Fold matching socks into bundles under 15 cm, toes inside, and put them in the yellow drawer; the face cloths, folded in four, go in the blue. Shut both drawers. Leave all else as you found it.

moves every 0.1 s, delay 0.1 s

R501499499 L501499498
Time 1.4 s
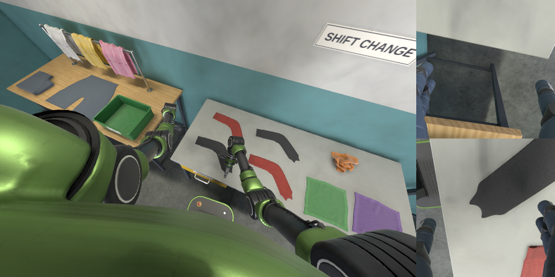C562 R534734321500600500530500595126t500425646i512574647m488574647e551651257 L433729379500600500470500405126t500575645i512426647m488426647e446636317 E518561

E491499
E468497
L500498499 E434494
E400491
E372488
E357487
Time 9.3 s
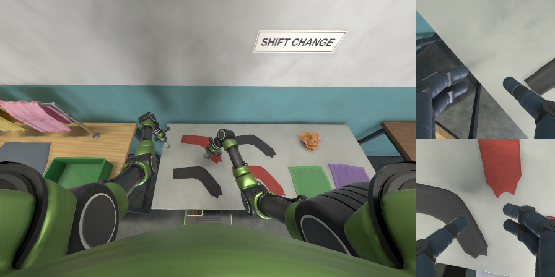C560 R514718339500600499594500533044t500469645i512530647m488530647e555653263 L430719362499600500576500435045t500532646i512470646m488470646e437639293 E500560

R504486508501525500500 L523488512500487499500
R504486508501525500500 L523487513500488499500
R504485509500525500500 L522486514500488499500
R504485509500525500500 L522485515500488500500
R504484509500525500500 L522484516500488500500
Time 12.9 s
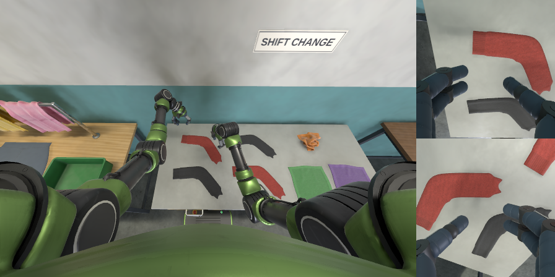C560 R521694353500600500556500417045t500469645i512530647m488530647e556654257 L461694390500600500600500491045t500532646i512469646m488469646e448631305 E500560

R500511498e500512501 L500511498e500511502
R500519498e500520501 L500519498e500519502
R500526499e500526501 L500526499e500524502
R500533499e500529501 L501533499e500527503
R501536499e500530500 L501535499e500528503
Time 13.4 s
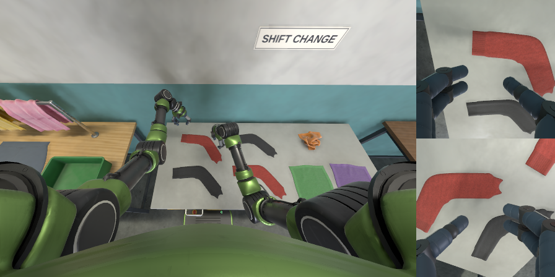C560 R517693355500600500556500417045t500469645i512530647m488530647e553652259 L458693392500600500600500491045t500532646i512469646m488469646e444630307 E500560

R501534499e500530500 L501534499e500528502
R501531499e500530501 L500531499e500528502
R500530499e500530501 L500529499e500528502
R500529499e500530501 L500529499e500528502
R500528499e500530502 L500528499e500528502
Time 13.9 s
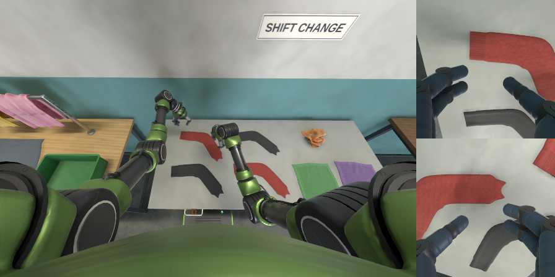C560 R516700355500600500556500417045t500469645i512530647m488530647e552659259 L456699392500600500600500492045t500532646i512469646m488469646e443636307 E500560

R500528499e500530502 L500528499e500528502
R500528499e500530501 L500528499e500529502
R500530499e500530501 L500529499e500529502
R500530499e500530501 L501530498e500529502
R500530499e500530501 L501529498e500528502
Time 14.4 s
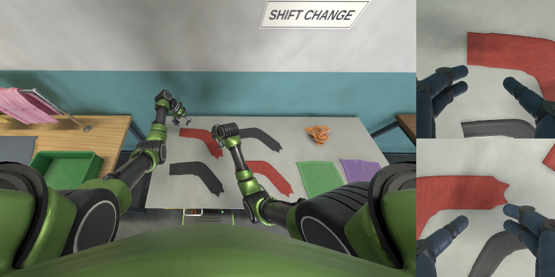C561 R515700351500600500556500417045t500469645i512530647m488530647e551659255 L456700388500600500600500491045t500532646i512469646m488469646e442636304 E500560

R501529499e500529501 L501529498e500528502
R501528499e500529501 L500528499e500528502
R501527499e500529501 L500526499e500528502
R500523499e499529502 L500522499e500528501
R500516499e499523502 L500515499e500522501
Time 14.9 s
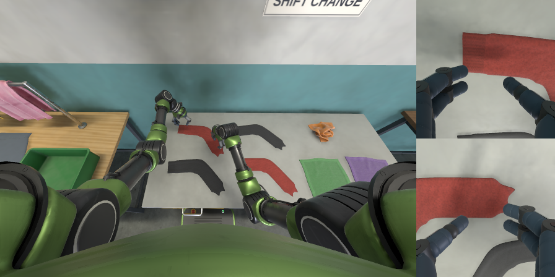C560 R514697356500600500556500417045t500469645i512530647m488530647e550655261 L454697393500600500600500492045t500532646i512469646m488469646e441632309 E500560

hold
hold
hold
hold
R500504499 L500504499
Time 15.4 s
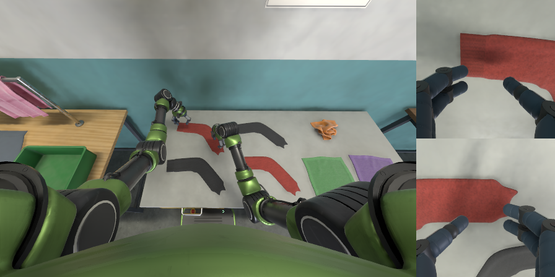C560 R510692355500600500555500416045t500469645i512530647m488530647e545652259 L451692393500600500600500491045t500532646i512469646m488469646e437630308 E500560

R500507500 L500507500
R500512500 L500512500
R500515500 L500515500
R500517499 L500517500
R500518499 L500518500
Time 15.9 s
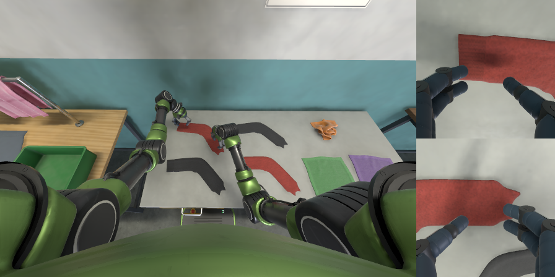C560 R510696356500600499555499417045t500469645i512530647m488530647e545652259 L451696393500600500600500491045t500532646i512469646m488469646e437629309 E500560

R500518499501501500500 L500518501
R499518500 L499518501
R499517500 L499517501
R499516500 L499516500
R500514500 L500513500
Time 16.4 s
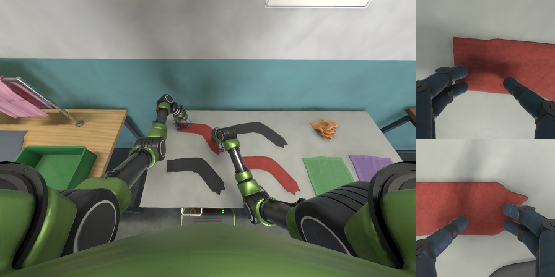C560 R510703356500600500554500416045t500469645i512530647m488530647e545653258 L451703394500600500600500491045t500532646i512469646m488469646e437627311 E500560

R500511499 L500510500
R500507499 L500507499
hold
hold
hold
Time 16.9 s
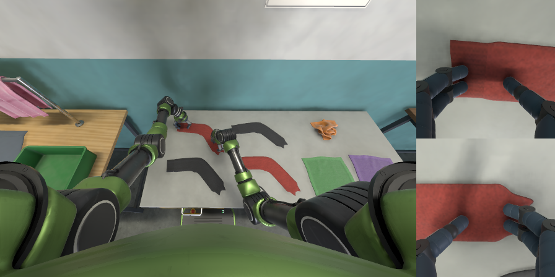C560 R510706356500600500554500416045t500469645i512530647m488530647e545653258 L451706394500600500600500491045t500532645i512470646m488470646e437625313 E500560

Li500500501m500500501
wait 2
R500502500t500504500i500496500m500496500 L502501499500500499500t500496500i500504500m500504500
R499502501i500495500m500495500 L503502499t500495500i500505500m500505500
R498502502t500504500 L504502498t500495500i500505500m500505500
R498503503t500504500i500495500m500495500 L504503498t500495500i500505500m500505500
R498503503t500504500i500495500m500495500 L505503497t500495500i500505500m500505500
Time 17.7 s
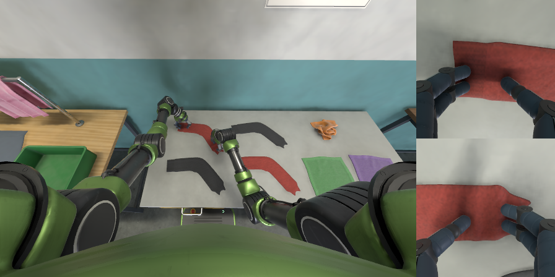C560 R509706357500600500554500416037t500473645i512527647m488527646e545652260 L451706395500600500600500491037t500527645i512474647m488474647e437624314 E500560

R498503503t500504500i500495500 L505503497t500495500i500505500m500505500
Rt500504500i500495500m500496500 L505502497t500495500i500505500m500505500
R498502502t500504500i500496500m500496500 L505502498t500495500i500505500m500504500
R498502502t500504500i500496500m500496500 L505502498t500495500i500504500m500504500
R498502503i500496500m500496500 L505502498t500495500i500504500m500504500
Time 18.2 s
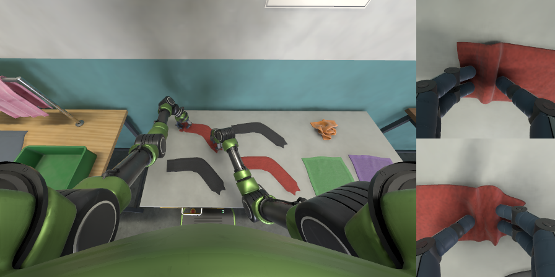C560 R509706358500600500554500416025t500478645i512520646m488521646e545652261 L453707395500600500600500491023t500521646i512480646m488480646e438624314 E500560

Rt500504501i500496501m500496501 L505502497t500495500i500504501m500504501
R499502502i500496501 L505502497t500495500
R498502502t500503501i500496501m500496501 L504502497t500495500i500504501m500504501
R498503503t500505500i500495500m500495500 L504502497t500495500i500505500m500505500
R498503503t500505500i500494500m500495500 L504503498t500495500i500505500m500505500
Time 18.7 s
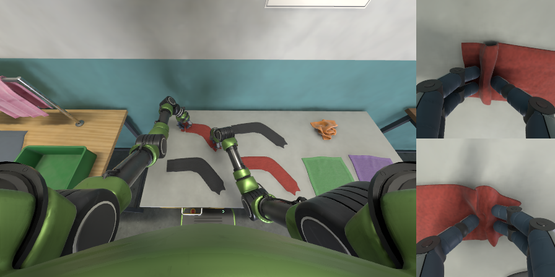C560 R508706359500600500554500416016t500483646i512515647m488517647e544652262 L454706395500600500600500491012t500514646i512485647m488485647e438625314 E500560

Rt500505500i500494500m500495500 L504503498t500495500i500505500m500505500
R499503501t500505500i500495500m500495500 L504502498t500494500i500505500m500504500
Rt500505500i500495500m500495500 Lt500494500i500505500m500504500
Rt500505500i500495500m500495500 Lt500494499i500505500m500505500
Rt500505500i500495500m500495500 Lt500498499i500505500m500505500
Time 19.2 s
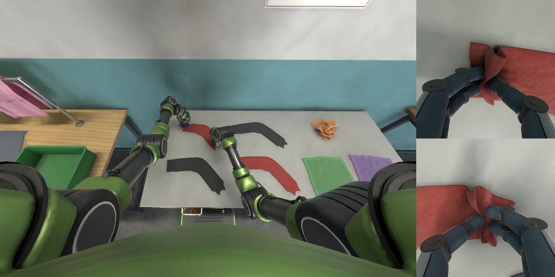C560 R507706361500600501554501416001t500490646i512508647m488509647e544652263 L456706395500600500600500491001t500508646i512491647m488490647e439625314 E500560

R501503499t500500499i500494500m500495500 L500503497t500499499i500506500m500506500
Rt500500499i500493499m500494499 Lt500496498i500502499m500502499
Ri500498499m500493499 Lt500483492i500511495m500510495
Rm500494499 Lt500471483i500519489m500519489
Rt500508497i500493497m500494497 Lt500465476i500526485m500526485
Rt500520490i500483492m500485492
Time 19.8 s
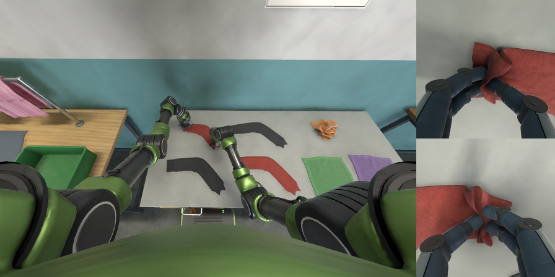C560 R507706361500600501554500416000t500488646i512505647m488505647e544652264 L456706395500600501600500491000t500508646i512493647m488492646e439625314 E500560

Rt500531481i500474486m500477486
Rt500532479i500473484m500475485 Lt500467478
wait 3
R501496498 L500496498
R501490498 L500489497
R501481497 L500481496
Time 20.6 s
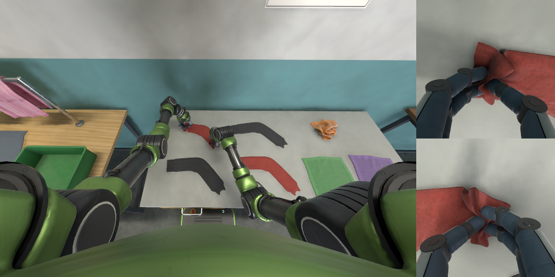C560 R507706360500600500554500416000t500491644i512503646m488503646e544652263 L456706394500600500600500491000t500507645i512493646m488493646e439626313 E500560

R501473496 L501473495
R501469494 L501469493
R501469493 L501468492
R501470492 L501470492
R501472492 L501472491
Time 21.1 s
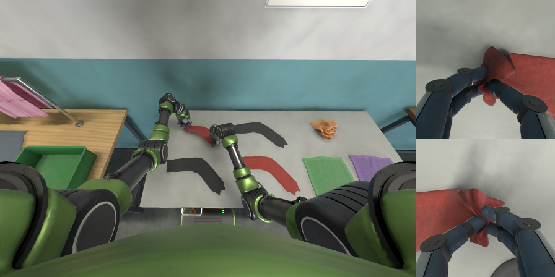C560 R507698359500600500554500416000t500491644i512503646m488503646e544652262 L456698393500600500600500491000t500506645i512493646m488493646e439630308 E500560

R501473490 L501473490
R502474488 L502474488
R503475485 L503475484
R504476482 L504475482
R505477480 L504476479
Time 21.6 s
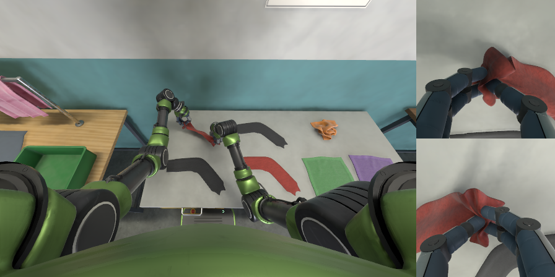C560 R508687355500600500554500416000t500491644i512503646m488503646e544652260 L456687389501600500600499491000t500506645i512493646m488493646e439633304 E500560

R505477478 L505477478
R506479475 L506479475
R506479474 L507480474
R507481473 L507481473
R507483473 L506483473
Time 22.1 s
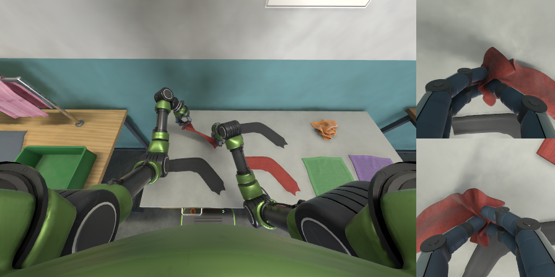C560 R510678346500600500554500416000t500491644i512503646m488503646e547653254 L458678380500600500600500491000t500506645i512493646m488493646e440639296 E500560

R506486475 L505486475
R505489479 L504489479
R503493486 L503493486
L502496492
hold
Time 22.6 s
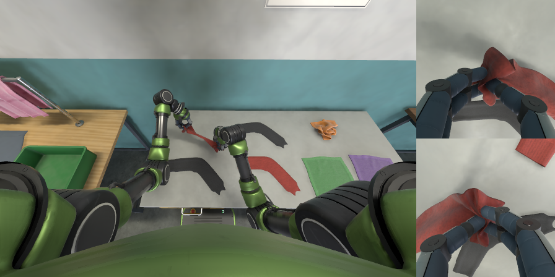C560 R512674339500600501554500416000t500491644i512503646m488503646e548654249 L460674372500600500600500491000t500506645i512493646m488493646e440642291 E500560

hold
hold
hold
hold
B500494500
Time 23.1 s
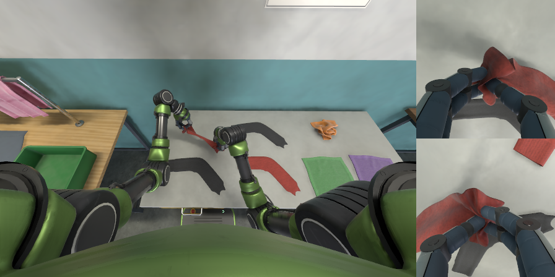C560 R512673338500600500554500416000t500491644i512503646m488503646e548654249 L460673372500600500600500491000t500506645i512493646m488493646e440642290 E500560

B500484500
B500472501
B500461501
B500450501
B500442500
